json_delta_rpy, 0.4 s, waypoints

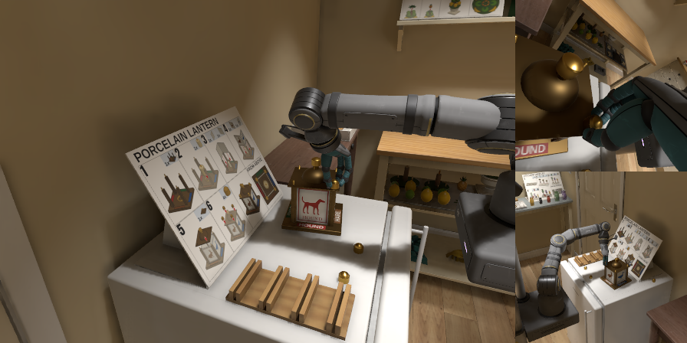R 467 137 134, 1 0 -100, -50 -87 -1, 17, tips 13 24 104, 17 55 106, 3 53 106. Base. Camera 344 825 459, 39 -83 -40, -91 -41 -3

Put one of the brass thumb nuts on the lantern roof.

{"arm": {"position": {"x": 0.0, "y": 0.0, "z": 4.0}, "rotation": {"roll": -0.2, "pitch": 0.2, "yaw": 36.0}, "grip": 0.34, "thumb": {"thumb_x": 0.0, "thumb_y": -4.6, "thumb_z": 0.0}, "index": {"index_x": 0.0, "index_y": 5.6, "index_z": 0.0}, "middle": {"middle_x": 0.1, "middle_y": 6.9, "middle_z": 0.1}}, "base": {"forward": 0.0, "left": -0.2, "turn_left": 0.0}}
